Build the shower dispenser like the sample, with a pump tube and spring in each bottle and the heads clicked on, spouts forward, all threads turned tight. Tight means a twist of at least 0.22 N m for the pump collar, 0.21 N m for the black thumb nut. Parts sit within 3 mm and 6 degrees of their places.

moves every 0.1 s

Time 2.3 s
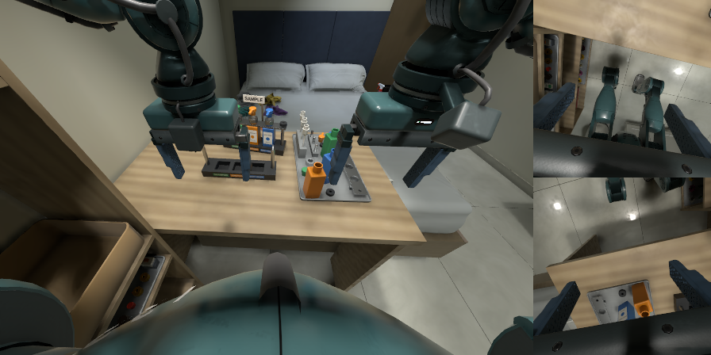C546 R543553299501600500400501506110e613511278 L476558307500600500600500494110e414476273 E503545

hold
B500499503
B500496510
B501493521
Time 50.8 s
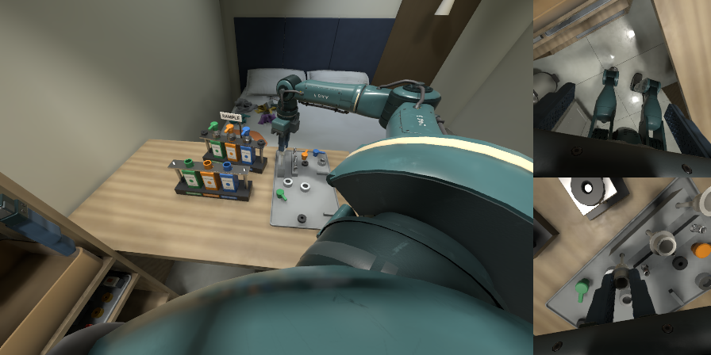C546 R518602390500600500558500582019e574541341 L426558263500600500571500570110e410476194 E455545

R500499500
R500495500
R500489500
R500476499
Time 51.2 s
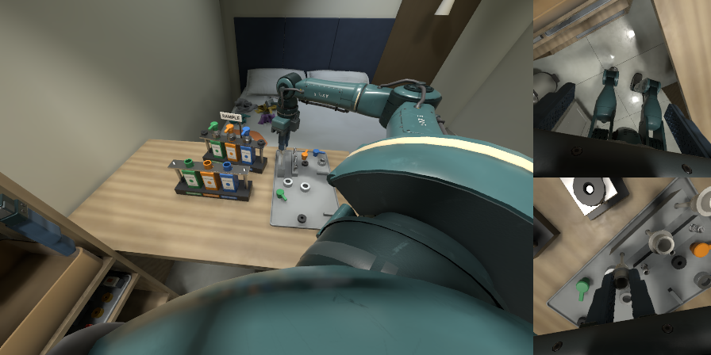C546 R518600390500600500558500582018e575541341 L426558263500600500571500570110e410476194 E455545

R499464499
R492459496500498499500
R483459492500496499500
R471465486500492500500
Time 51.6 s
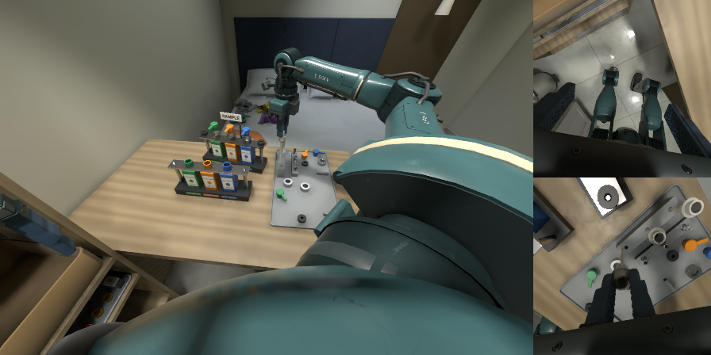C546 R514584388500600501555499583018e572539342 L426558263500600500571500570110e410476194 E455545

R463470482500490500500
R459475480500488500500
R458478480499487500500e471489510
R458480480499486500500
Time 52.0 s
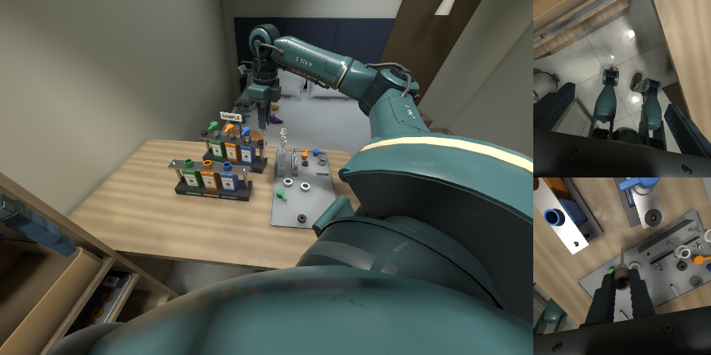C546 R498572380500600500540500591018e562535347 L426558263500600500571500570110e410476194 E455545

R456480480500486500500
R456482479500487500500
R456484479500488500500
R460487481500491500500
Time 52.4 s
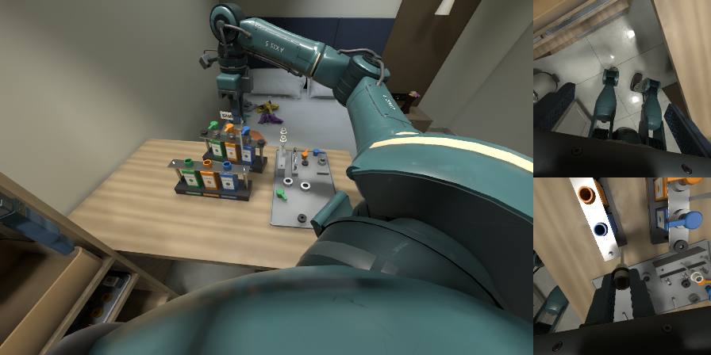C546 R481565373500600500524500597018e547531350 L426557263500600500571500570110e411476194 E455545

R465492483500494500500
R477499489500497501500
R489505495
hold
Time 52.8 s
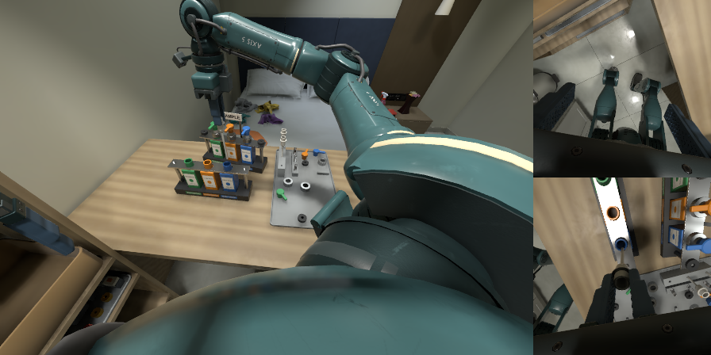C546 R469562367500600500516500599018e538530350 L426557264500600500571500570110e411476194 E455545

hold
R500500500
hold
R500502500
R499513500499500499500
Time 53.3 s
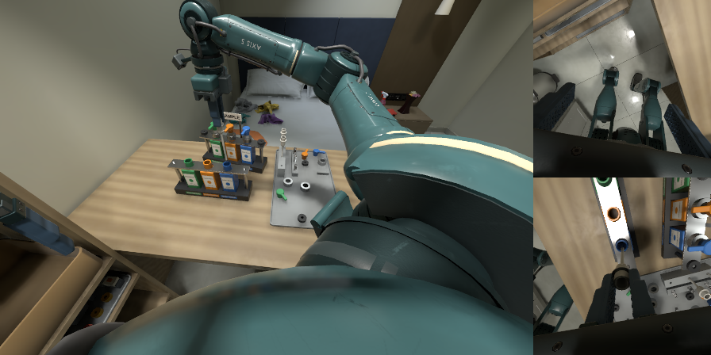C546 R468563367499600500516500599018e538530350 L426557263500600500571500570110e410476194 E455545

R498525500498500498500
R498536501
R500541501
R501544500
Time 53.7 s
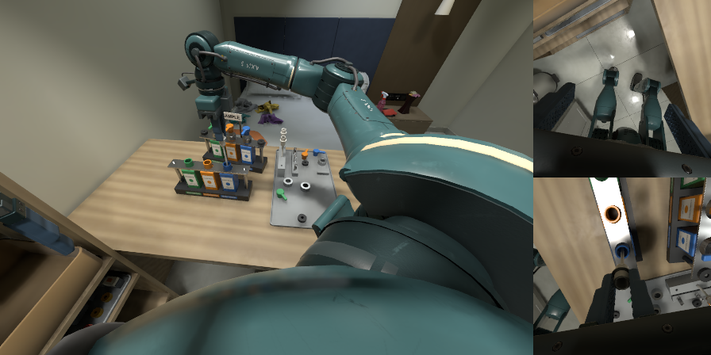C546 R468577367501600499516501599018e538535351 L426557263500600500571500570110e410476194 E455545

R500542500
R499536500
R500527500
R500520500
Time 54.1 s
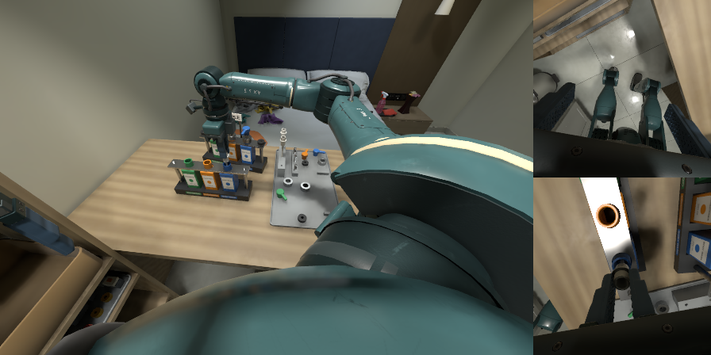C546 R468591367501600499516501599018e539542351 L426557263500600500571500570110e410476194 E455545

R500516500
R500514500
R500512500
R500508500
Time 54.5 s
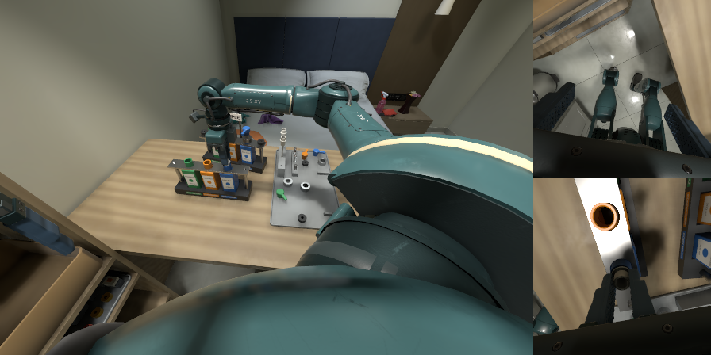C546 R468599367501600499516501599018e540544351 L426557263500600500571500570110e410476194 E455545

hold
hold
R500500500500500500517
hold
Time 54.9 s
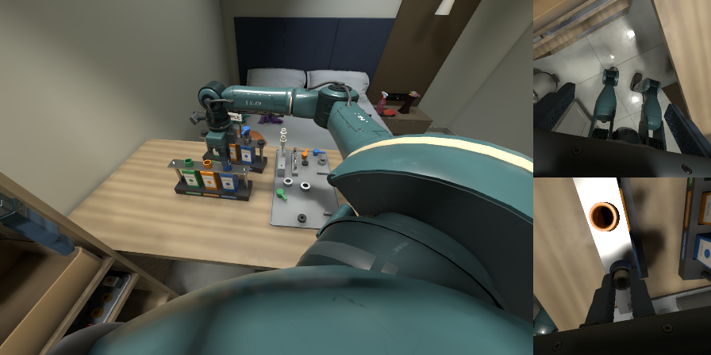C546 R468600367501600499516501599021e540544351 L426557263500600500571500570110e410476194 E455545

hold
hold
R500499500
R500495500
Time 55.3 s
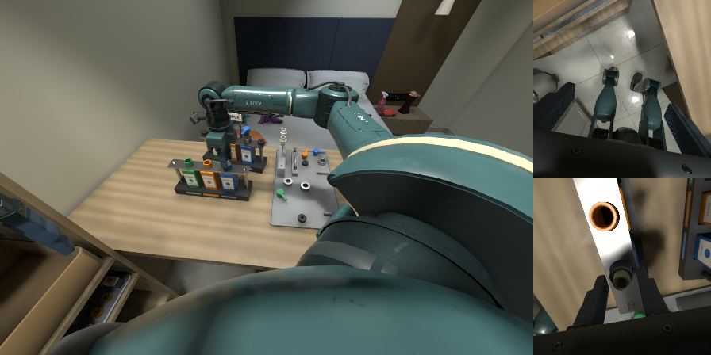C546 R468599367501600499516501599035e540544351 L426557263500600500571500570110e410476194 E455545

R502489501
R511482509500503500500
R523479517500508500500e516488500
R534482526500512500500
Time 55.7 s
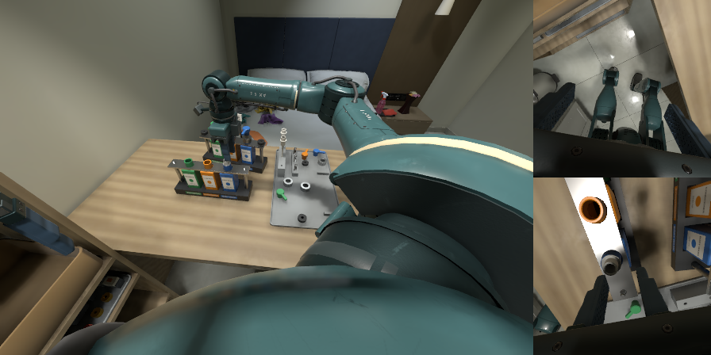C546 R473593371501600499521501598035e544541351 L426557263500600500571500570110e411476194 E455545

R540488530500515500500
R544492533500518500500
R544494533500520500500
R543495532501520500500
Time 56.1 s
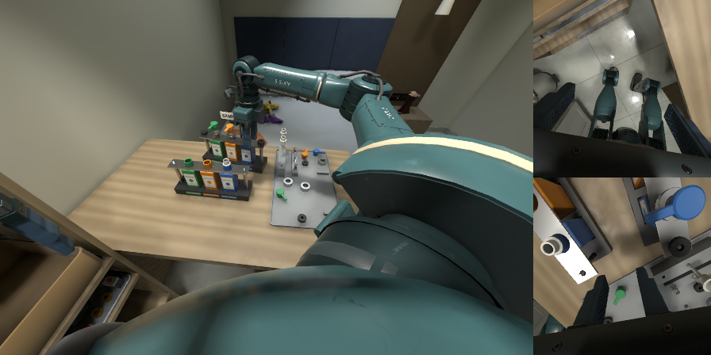C546 R491589384500600499545501589035e555540349 L426557263500600500571500570110e410476194 E455545

R543497532501520500500
R543499533500519500500
R543501533500517500500
R539503530500513499500
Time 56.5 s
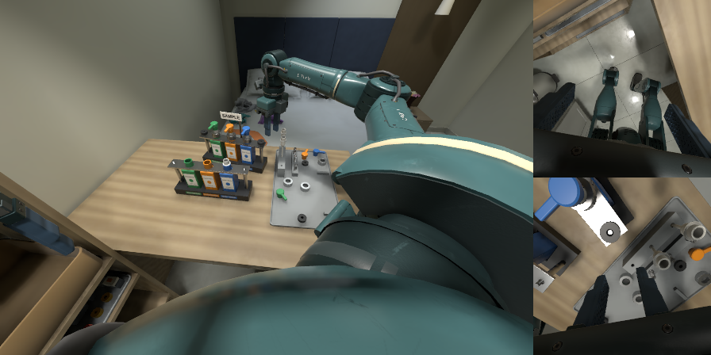C546 R509588397500600499568501573035e563540347 L426557263500600500571500570110e410476194 E455545

R533505524501509499500
R520507515501505500500
R510508508
hold
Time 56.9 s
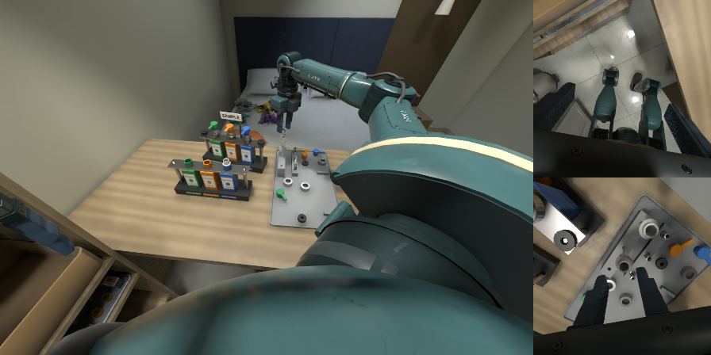C546 R519591405500600499575501567035e564540346 L426557263500600500571500570110e410476194 E455545

R501502501
hold
hold
R500509500
R500517500
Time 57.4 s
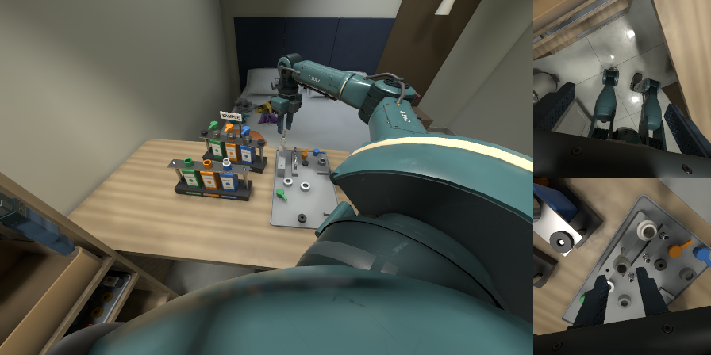C546 R519591405500600500574500567035e565541346 L426557263500600500571500570110e410476194 E455545

R500520500
R500518499e501500500
R500514499
R500509500
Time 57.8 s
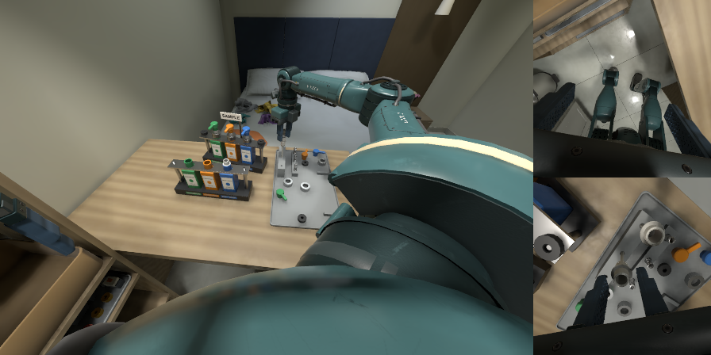C546 R520600405500600500574500567035e565542346 L426557264500600500571500570110e410476194 E455545

R500506500
hold
hold
hold
R500499500500500499481
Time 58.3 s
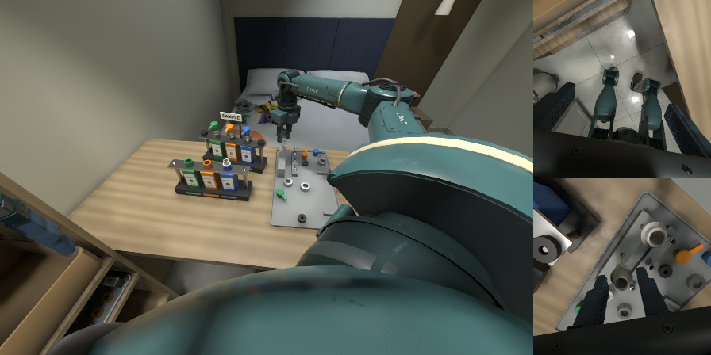C546 R520602405500600500574500567035e565542346 L426557263500600500571500570110e410476194 E455545

hold
hold
hold
hold
hold
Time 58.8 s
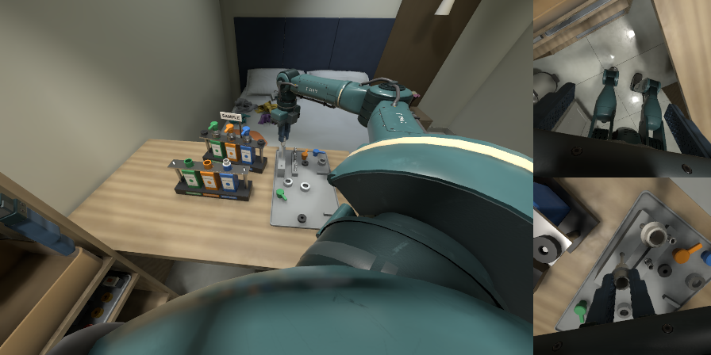C546 R520601405501600500574500567018e564542346 L426557263500600500571500570110e410476194 E455545

R500498500
R500493500
R500481500
R501468500
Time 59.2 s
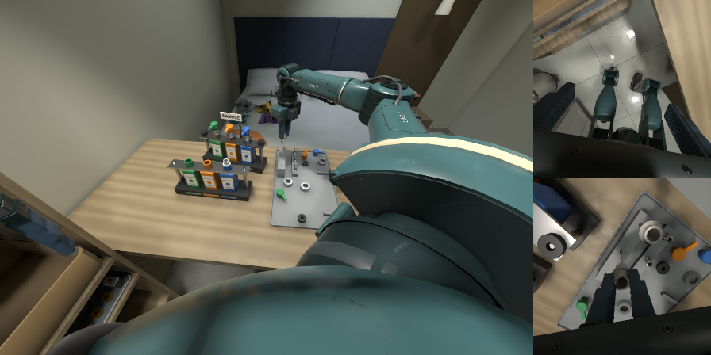C546 R520596405501600500574500567018e564541346 L426557263500600500571500570110e410476194 E455545

R500456500500499500500
R498448499500496500500
R490449494500494500500
R479454488500492500500
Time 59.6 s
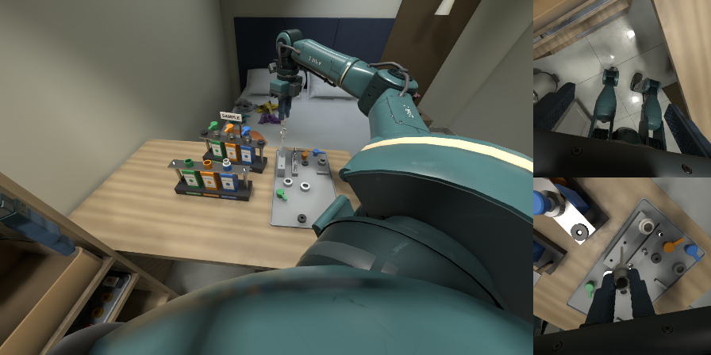C546 R518577404500600500571500570018e563536346 L426557263500600500571500570110e410476194 E455545

R467463482500490500500
R459472478500488500500
R455480476500487500500
R452485475500486500500
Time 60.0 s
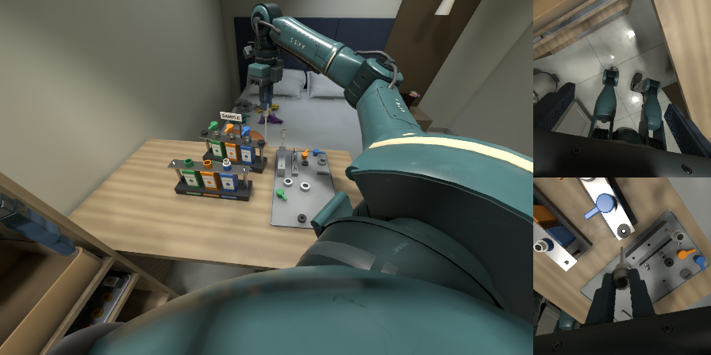C546 R499564394500600500556499583018e555532349 L426557263500600500571500570110e410476194 E455545

R451489474500486500500
R451492473500487500500
R451494473500487500500
R451496473499487500500e466490501
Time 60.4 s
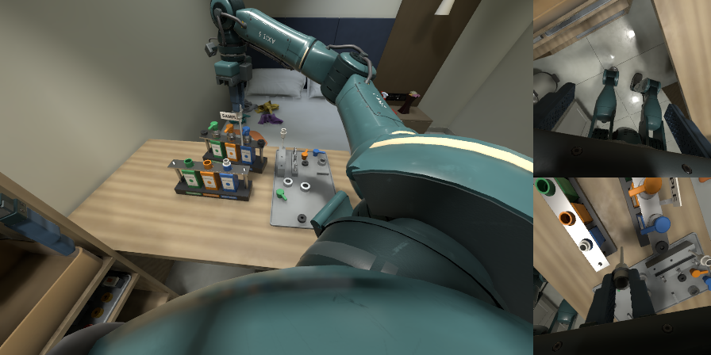C546 R478560383501600501539499592018e542530350 L426557263500600500571500570110e410476194 E455545

R451498474499488500500e467486498
R452500475500489500500e465489497
R454503475500491500500
R458506477500493501500
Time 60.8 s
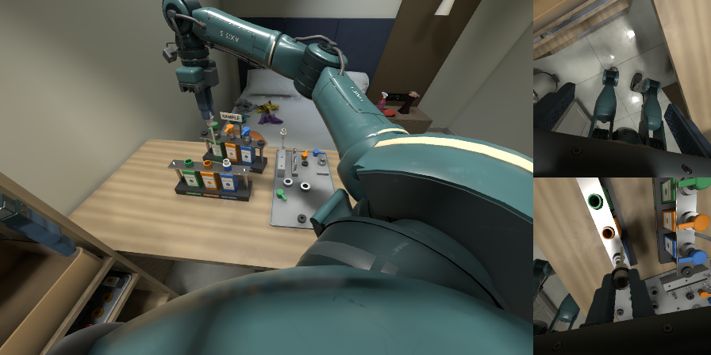C546 R458561372501600500524500597018e527526349 L426558263500600500571500570110e410476195 E455545

R470508484500496501500
R483509491
R493507497
R498504499
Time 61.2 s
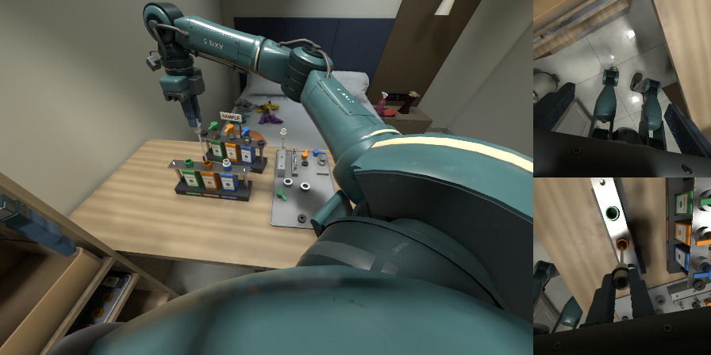C546 R451564369500600500522500598018e520527348 L426558263500600500571500570110e410476194 E455545

hold
hold
hold
R500512502500499501500
R499525503
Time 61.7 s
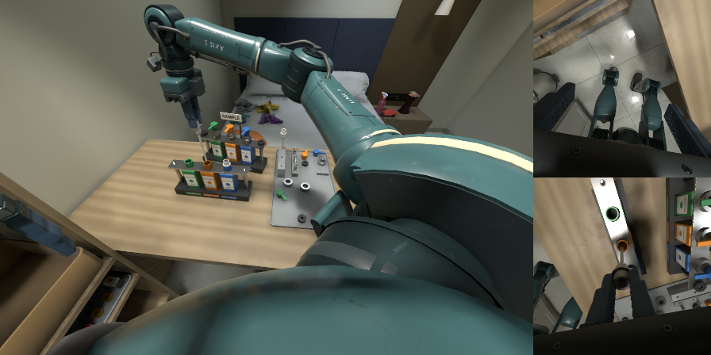C546 R451566369500600500521500598018e520528349 L426558264500600500571500570110e410476195 E455545

R500536502501500501500
R500540500
R500542500
R499542500
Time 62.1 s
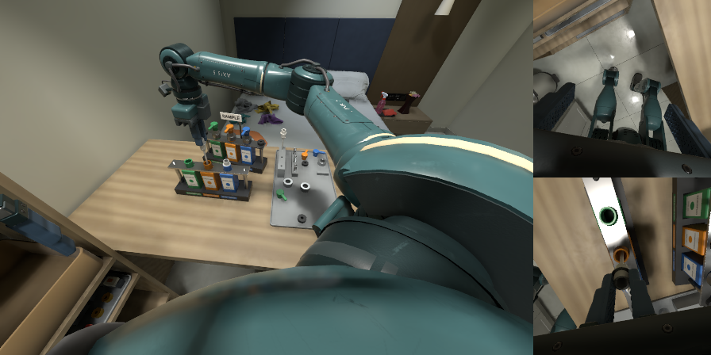C546 R451583370499600501521499598018e523536350 L426558263500600500571500570110e410476194 E455545

R499536500
R500526500
R500519500
R500515500
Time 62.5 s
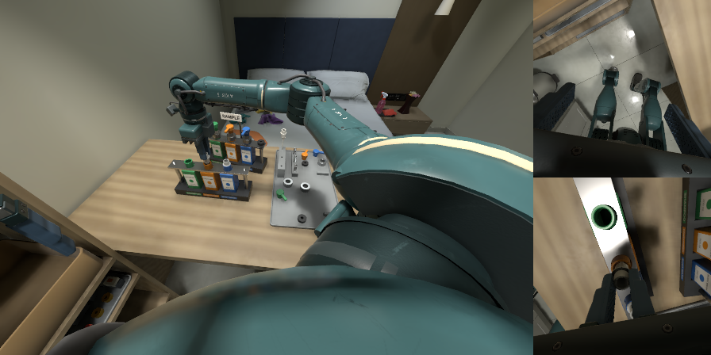C546 R451595369499600501521499598018e523541350 L426558263500600500571500570110e410476194 E455545

R500514501
R500512500
R500508500
hold
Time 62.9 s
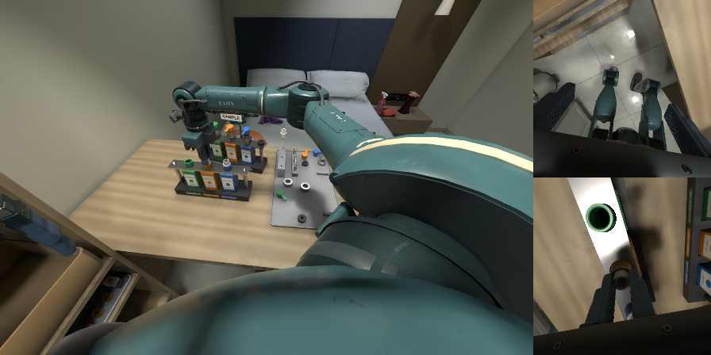C546 R451600370499600501521499598018e523543350 L426558263500600500571500570110e410476194 E455545

hold
R500501500500500500517
hold
hold
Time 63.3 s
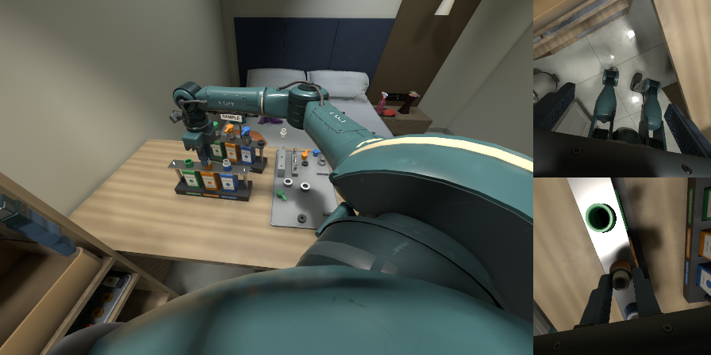C546 R451600370499600501521499598026e523544350 L426558263500600500571500570110e410476195 E455545

hold
R500497500
R500492500
R505483504500502500500
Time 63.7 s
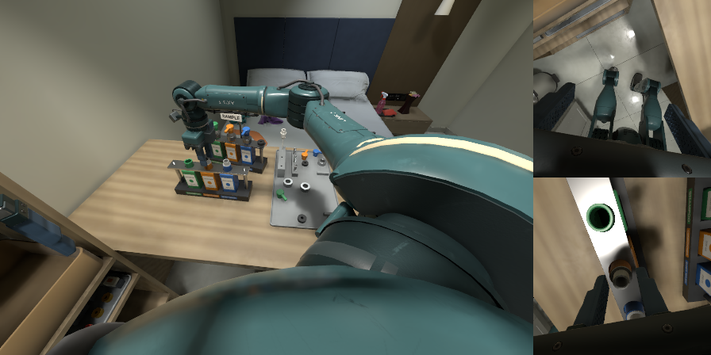C546 R451599369499600501521499598035e523543350 L426558263500600500571500570110e410476194 E455545

R515473511499505500500
R526470519499509500500
R535476526500512500500
R542483531500515499500
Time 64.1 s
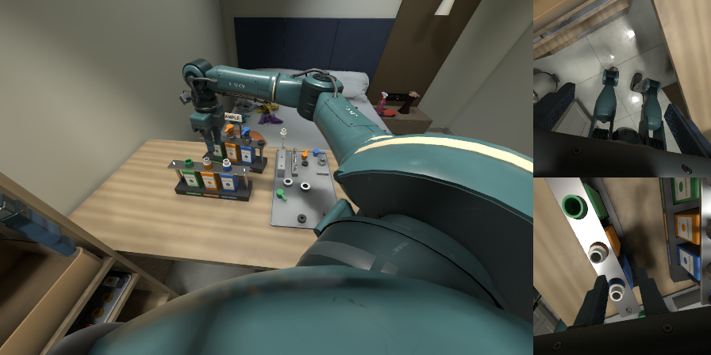C546 R458589375499600501530500595035e531539351 L426558263500600500571500570110e410476195 E455545

R545488533500516499500
R545491533500518500500
R545494533500519500500
R545495534500520500500e521495499
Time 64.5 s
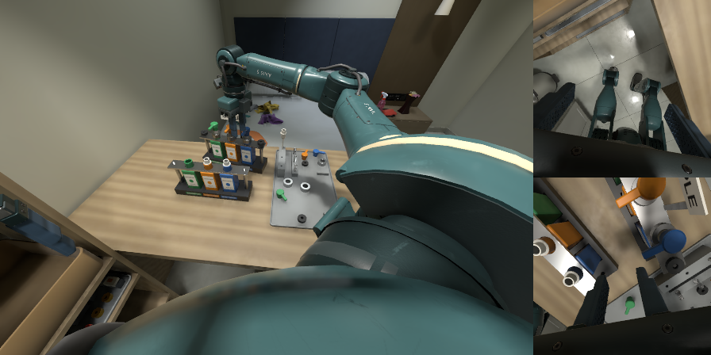C546 R480584391500600501556500583035e543537351 L426558263500600500571500570110e410476194 E455545

R544497533499519500500
R545499533499519500500
R546501534500518499500
R545503533500517499500
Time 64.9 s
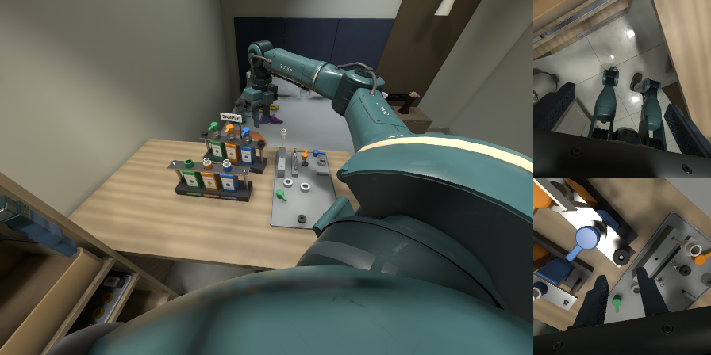C546 R500584405500600500577500564035e549537350 L426558263500600500571500570110e410476195 E455545

R545506533500516499500
R542510531500513500500
R536515527501510500500
R525516519501506500500
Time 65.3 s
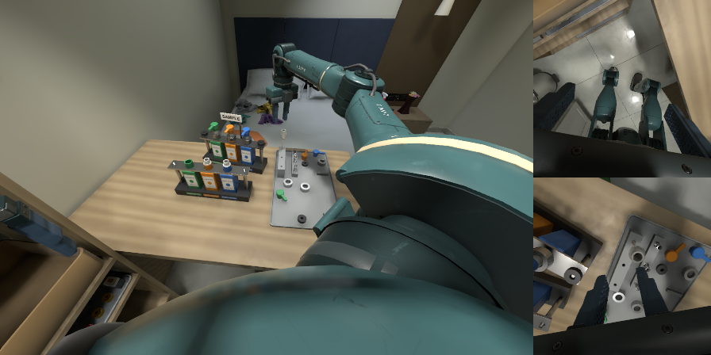C546 R518587417500600500588500547035e549538350 L426558263500600500571500570110e410476195 E455545

R512515510500503499500
R503511503
hold
hold
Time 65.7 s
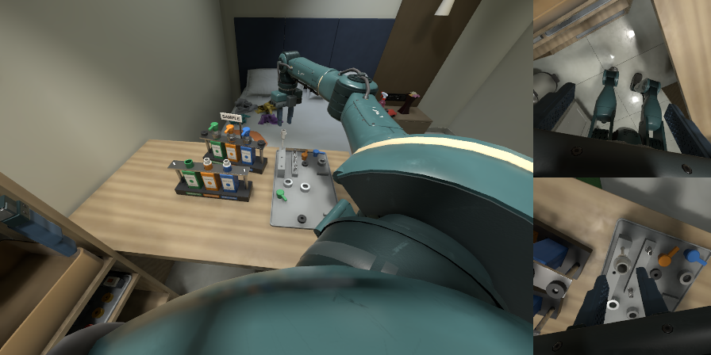C546 R521592420501600499589500545035e547539350 L426558263500600500571500570110e410476195 E455545

hold
R501508500501500501500
R501516500
R501519500
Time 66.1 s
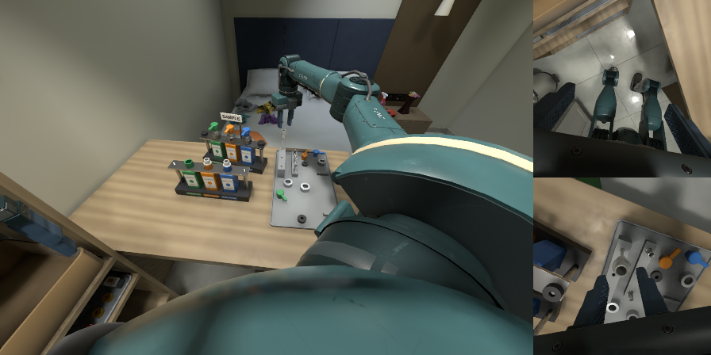C546 R521594420500600500589500545035e549541350 L426558263500600500571500570110e410476195 E455545

R500518500
R500514500
R500510500
R500506500
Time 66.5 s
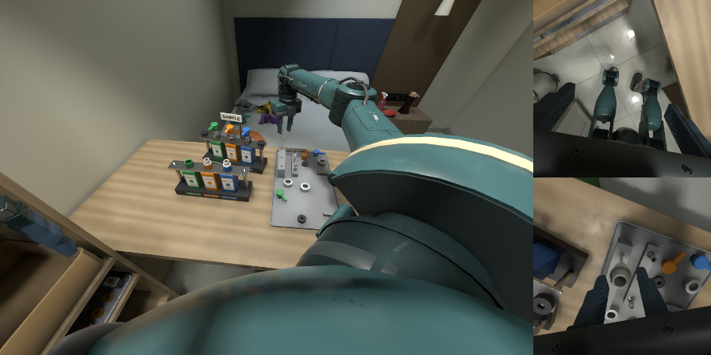C546 R521601420500600500589500545035e549543350 L426558263500600500571500570110e410476195 E455545

hold
hold
hold
R500499500500500500481
hold
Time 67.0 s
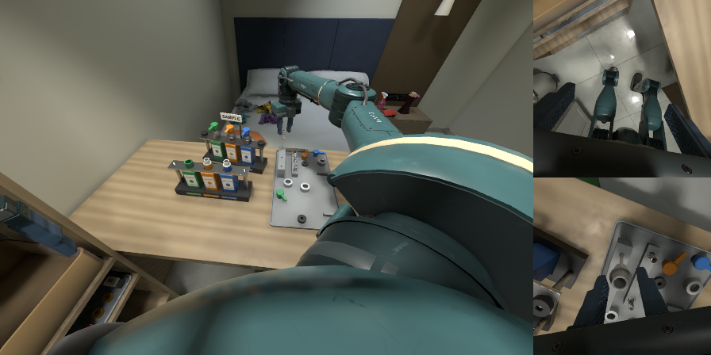C546 R521602420500600500589500545032e549544350 L426558263500600500571500570110e410476195 E455545

hold
hold
hold
hold
R500498500
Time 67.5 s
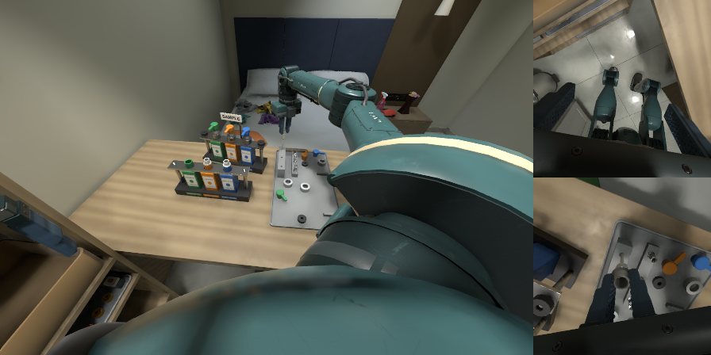C546 R521602420500600500589500545018e549543350 L426558263500600500571500570110e410476195 E455545

R500493500
R500481500
R500467499
R499456499500499500500
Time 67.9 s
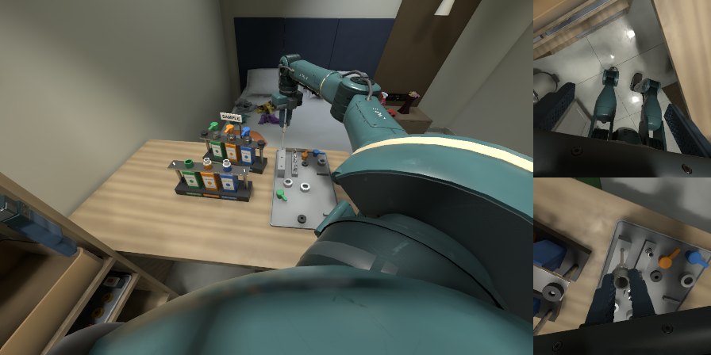C546 R521592420500600500589500545018e549540350 L426558263500600500571500570110e410476195 E455545

R498450498500497500500
R492450490500494500500
R484456477500492500500
R475466468500491500500
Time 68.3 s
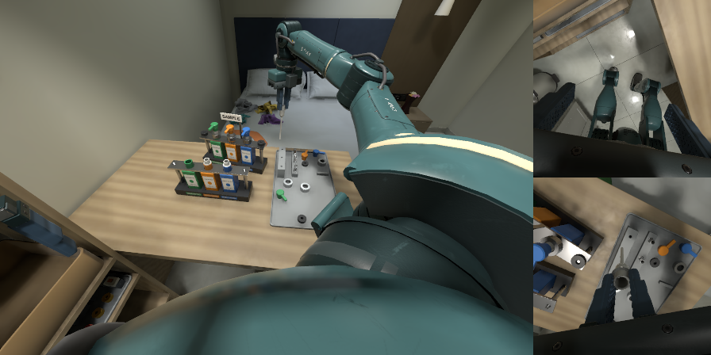C546 R516572413499600501585500553018e551533349 L426558263500600500571500570110e410476195 E455545

R469475463500490499500
R464482461500489499500e505493498
R462486462499488500500
R459488463499488501500
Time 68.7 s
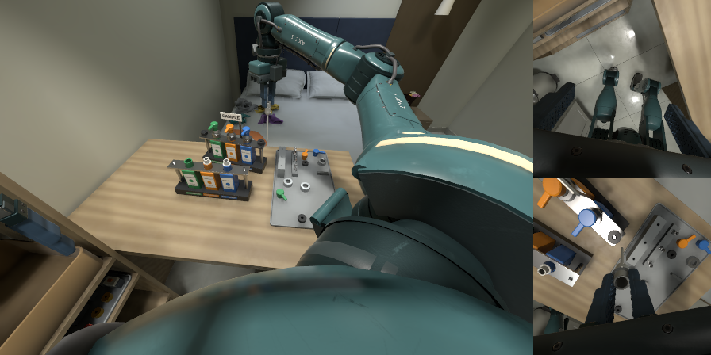C546 R503564399500600501577499564018e554530349 L426558263500600500571500570110e410476195 E455545

R455490465499487500500
R454493468499487500500
R452495470500487500500
R452496473500487500500
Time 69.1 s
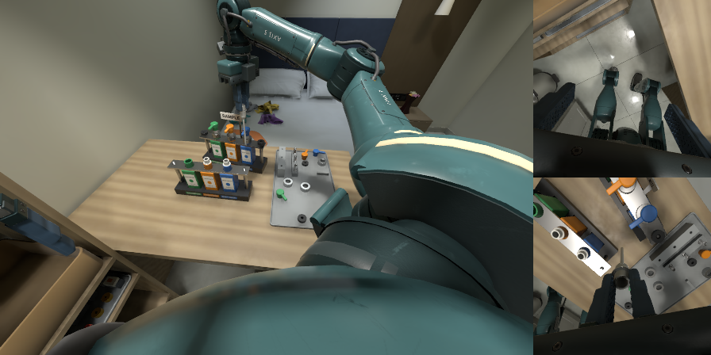C546 R481561384500600501561499579018e545528350 L426558263500600500571500570110e410476194 E455545

R450497475499488500500
R449499479499488501500
R446500481500488501500
R446501485500490500500
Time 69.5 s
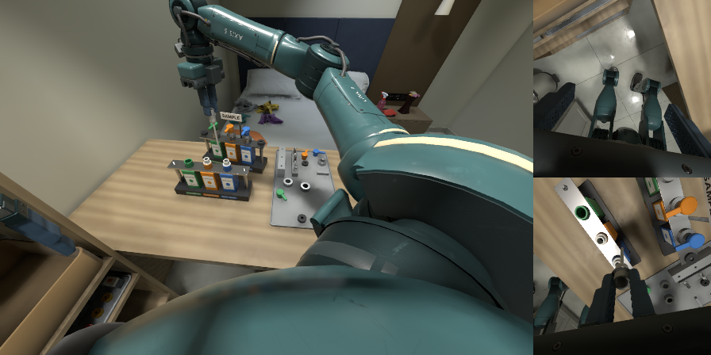C546 R458560376499600500546500589018e527526349 L426558263500600500571500570110e410476194 E455545

R446502487500491500500
R449504490500492500500
R454505493500494500500
R465507496501496501500
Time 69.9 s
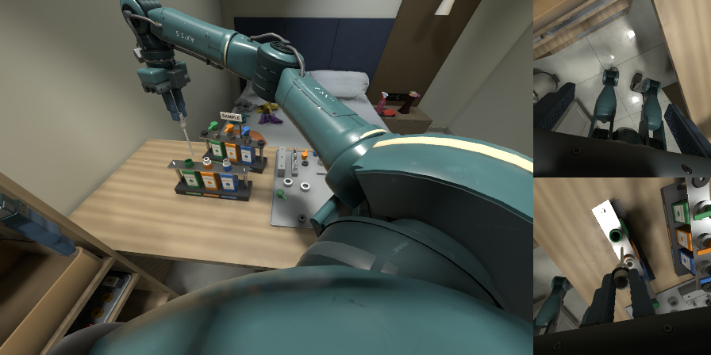C546 R437561372500600499537501593018e505525343 L426558263500600500571500570110e410476194 E455545

R480509498501498501500
R492507500
hold
hold
R500500500
